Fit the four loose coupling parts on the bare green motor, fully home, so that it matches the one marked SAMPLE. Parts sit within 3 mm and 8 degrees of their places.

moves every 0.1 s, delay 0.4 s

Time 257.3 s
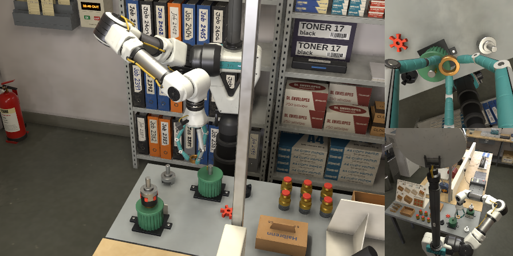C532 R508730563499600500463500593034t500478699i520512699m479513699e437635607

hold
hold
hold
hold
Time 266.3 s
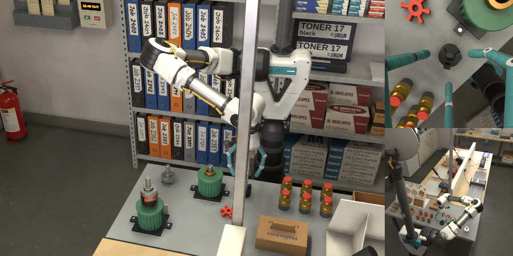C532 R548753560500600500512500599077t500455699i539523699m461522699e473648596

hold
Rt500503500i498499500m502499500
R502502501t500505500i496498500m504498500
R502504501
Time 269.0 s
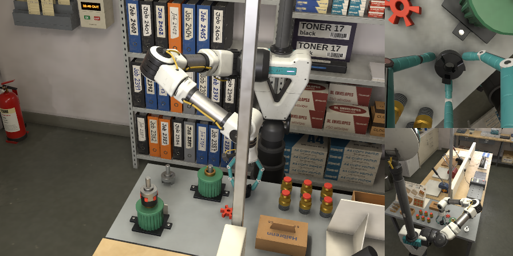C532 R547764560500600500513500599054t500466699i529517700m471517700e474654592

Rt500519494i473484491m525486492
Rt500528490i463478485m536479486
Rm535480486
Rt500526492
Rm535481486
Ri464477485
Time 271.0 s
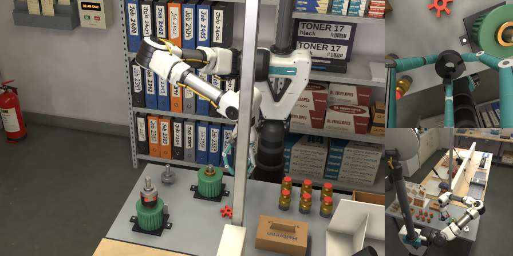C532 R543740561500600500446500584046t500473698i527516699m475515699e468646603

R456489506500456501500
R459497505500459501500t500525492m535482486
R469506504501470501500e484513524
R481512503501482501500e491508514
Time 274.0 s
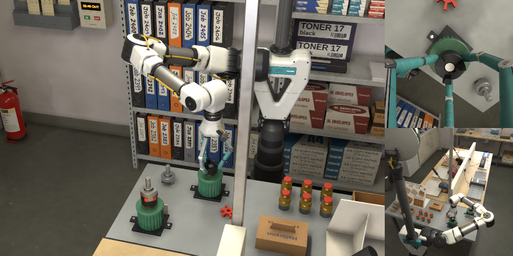C532 R517740564499600500400499506046t500473698i527516699m475515699e453653623

R501498501t500499500i501501500m499501500
Rt500499500i501501500m499501500
Rt500499499i501501499m499501499
Rt500496500i503502500m497502500
Rt500491501i506503500m494503500
Ri504502500
hold
R502497501
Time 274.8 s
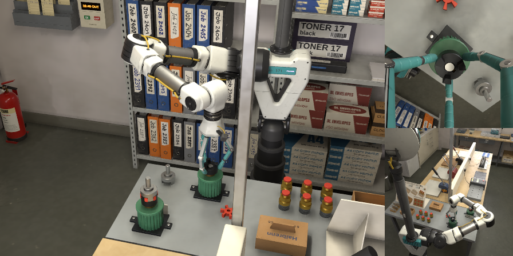C532 R517740564499600500400499506053t500469698i530518699m472517699e453653623

R502491501500502500500
R502482500500504500500i501500500
R501470500500508500500
R503464497500512500500
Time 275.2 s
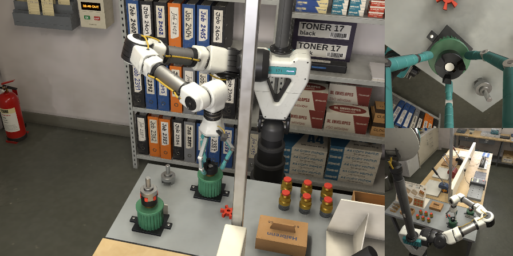C532 R517739564499600500400499507065t500461699i534520700m467520699e453653623

R509469485500515500500m499500500
R517480471500517500500
R524495457500519500500
R528508450500521500500
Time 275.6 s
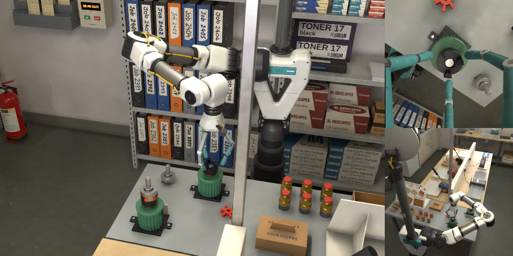C532 R517731563499600500401499515065t500461699i534520700m467520699e454650624

R527523452500522500500
R524536457499522500500e526508457
R519547467499523500500e519516464
R513555476499523500500e513522470
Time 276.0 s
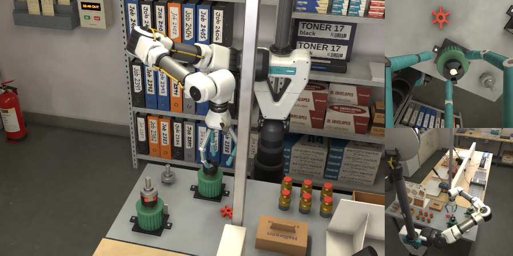C532 R524728550500600500407499537066t500461699i534520700m466519699e463643612

R508558485499522500500
R505555491498519499500
R503544496498513499500
R502530500
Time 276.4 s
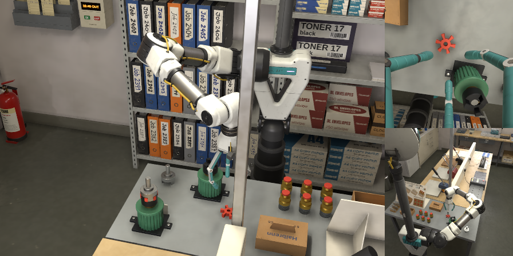C532 R531743537499600501421499561066t500461699i534520700m466519699e472646598

R502515501499502500500
hold
hold
hold
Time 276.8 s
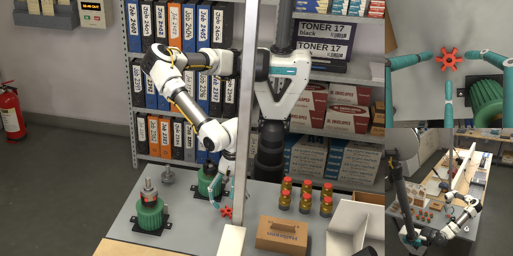C532 R532761534500600500433500574066t500461699i534520700m466519699e474652592

R501500501t500503500i497498500m503499500
R501502501t500509500i492495500m508496500
R500504501t500504499i495497499m505497499
R500505501t500501500i499500500m500499500
R500506501t500503500i497498500m502499500
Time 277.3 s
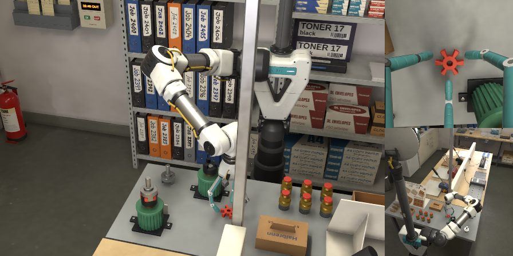C532 R532762534500600500433500574066t500461699i534520700m466519699e474653592

R501506501t500508499i490494498m510494498
R501506501t500500501i499500500m500500501
Rt500499501i500500501m500500501
R501501501t500499501
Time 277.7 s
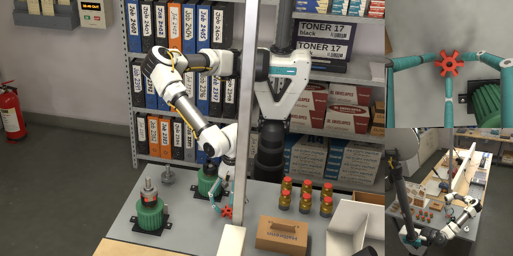C532 R532763534500600500433500574055t500466699i529517699m471517699e474654591

hold
hold
hold
Rt500505500i496497500m504498500
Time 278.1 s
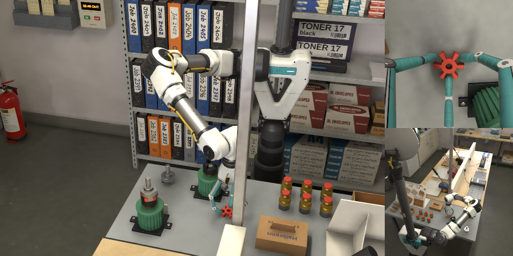C532 R532766534500600500433500574048t500469700i526515700m474515700e475654591

Ri495497500
Rt500505500i495497500m504498500
Rt500505500i495497500m504498500
Rt500505500i495497500m504498500
Rt500505500i495497500m504497500
Rt500505500i495497500m504497500
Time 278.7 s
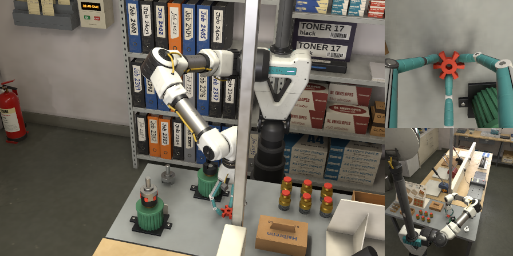C532 R532766534500600500433500574037t500475700i521512700m478513699e475654591

Rt500501500i499500500m504497500
Rt500505498i492496497m506497498
Rt500512496i485491494m514492495
Rt500518493i477487490m521488491
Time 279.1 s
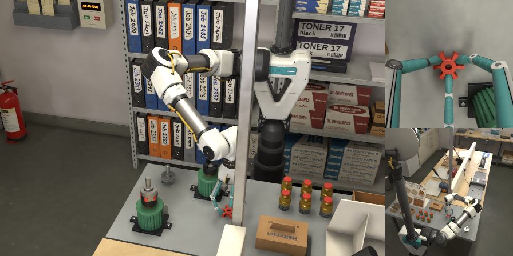C532 R532766534500600500433500574027t500480700i517509700m482510700e475654591

Rt500517494
Ri479487491m521488491
Rt500515495
hold
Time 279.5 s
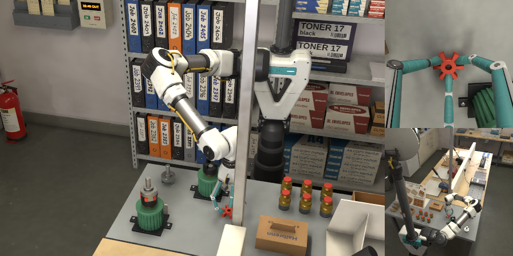C532 R532766534500600500433500574024t500482699i515509699m483510700e475654591

hold
R501491501500501500500e497503502
R501482501500503500500
R501466502500506500500
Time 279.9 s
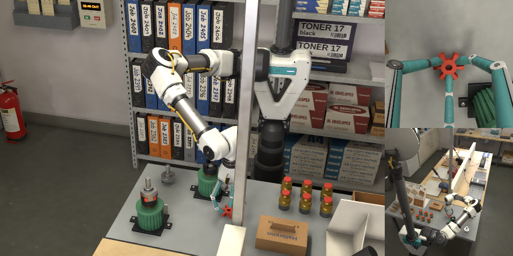C532 R532766534500600500433500574024t500482698i515509699m483511699e475654591

R500451505500510500500
R498441509500513500500
R494437514500515500500e490475526
R490439522501515501500e485479531
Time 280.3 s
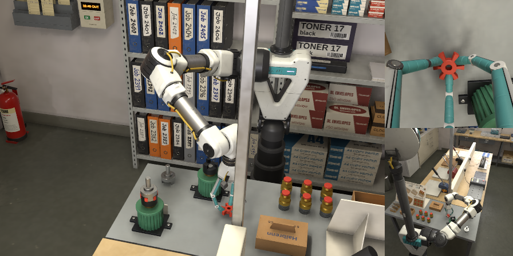C532 R532761535500600500436500577024t500482698i515509699m483510699e474653593

R486444530501515501500
R480455540501515500500i478488491m520486491
R476467548500515500500
R474483551501514500500
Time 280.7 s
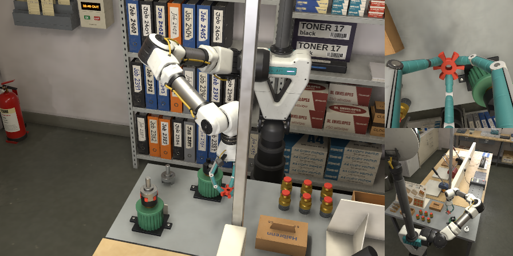C532 R530740539500600499450501586024t500482698i515509699m483510699e471643602

R476496549501513501500
R483507535501509501500e478516531
R491512521
R497510509
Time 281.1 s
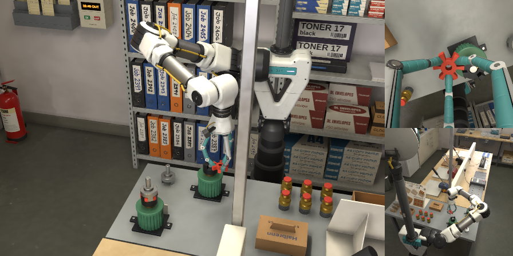C532 R521727554500600499466501594024t500482698i514509699m483510699e461640619

hold
R502500501
hold
hold
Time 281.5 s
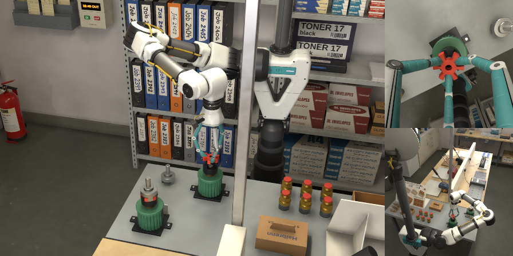C532 R516731563500600500474500596024t500482698i514509699m483510699e456644626

hold
hold
R501499501
R501500500501499500500
R501502500501498499500t500515496i479487492m521488492
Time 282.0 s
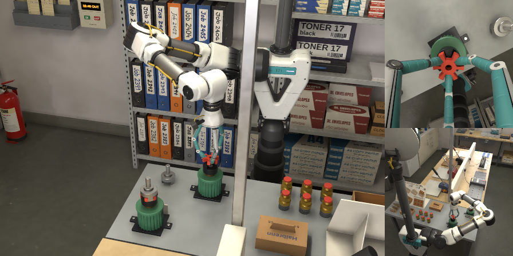C532 R516731563500600500474500596024t500482699i514509699m483510699e456644626

R501504501
R501505501
R501506501
R501506501m522487491
R501506501
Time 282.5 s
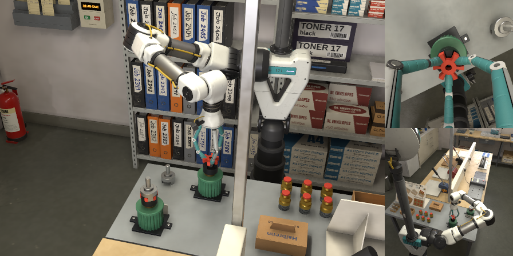C532 R516732563500600501472499596024t500482699i515509699m483510699e456644626

R502505501
R502505501
R502505501
R501504501
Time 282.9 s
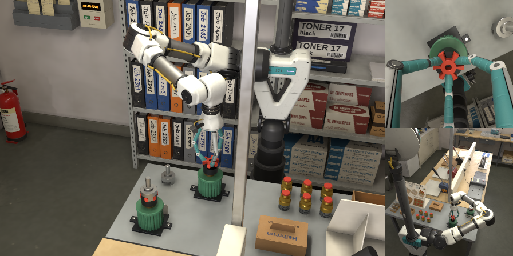C532 R516734563501600501472499596024t500482699i515508699m483510699e456645625

hold
hold
R501500501t500510497i486492495m514492495
R501499501t500502499i497498499m503498499
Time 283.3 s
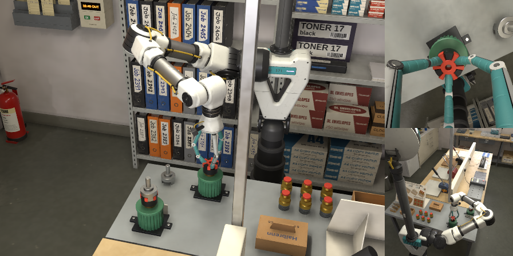C532 R516736563500600501472499596024t500482699i515508699m483510699e456645625

Rt500499500i501500500m499500500
Rt500499500i501501500m499501500
Rt500498500i502501500m499501500
Rt500498500i502501500m498501500
Rt500494500i507504500m495503500
Rt500494500i508505500
Rt500497500i508505500m498502500
R501498500t500498500i507504500m499501500
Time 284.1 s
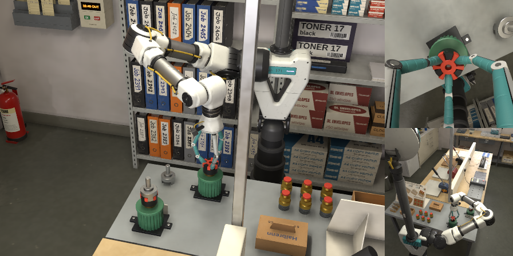C532 R516736563500600501472499596029t500479699i517510699m480511699e456645625

R501493500t500493500i507504500m494504500
R500486501500502501500t500487500i509505500m489507500
R494477504500504501500t500484500i511506500m486508500
R484472508500507500500t500486500i511506500m487507500
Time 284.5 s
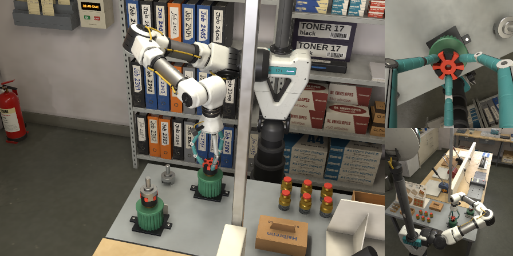C532 R516736563501600501472499596043t500473699i526515699m476514699e455645625

R469477514499510500500e482516536
R457486519500513500500e477528543
R449498522500514500500
R447507523500514501500
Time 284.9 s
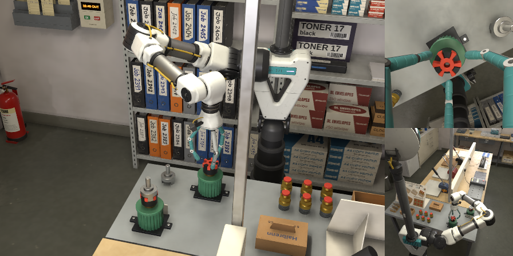C532 R514729564500600501476499597075t500456699i538522699m462522700e455644629

R450517522500514501500
R454526520500514501500
R461537517500514501500
R469545513500514501500
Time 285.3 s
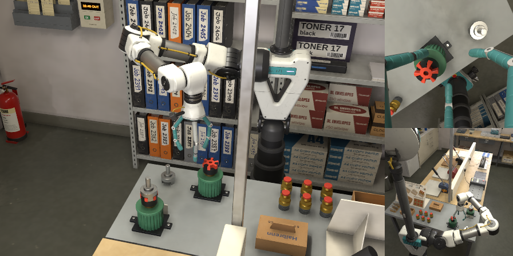C532 R497727571501600500492500600083t500452699i541524699m458524699e447655645

R480549510500513501500
R488548506500512501500
R495538504
R499526502500504501500
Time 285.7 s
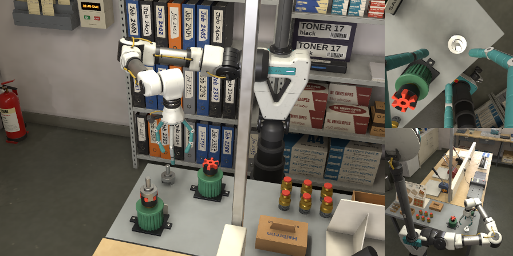C532 R482740577501600500509500600083t500452699i541524699m458524699e442672657

R501513501
hold
hold
R501499501
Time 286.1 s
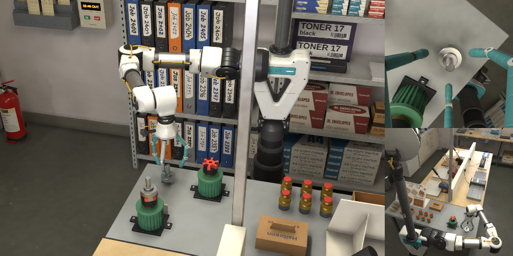C532 R478754579501600500520500598083t500452699i541524699m458524699e442678660

hold
Rt500503500i498499500m503499500
R501501501t500505500i496498500m504498500
R501504501t500505500m504498500
R501506501t500505500i496498500m504497500
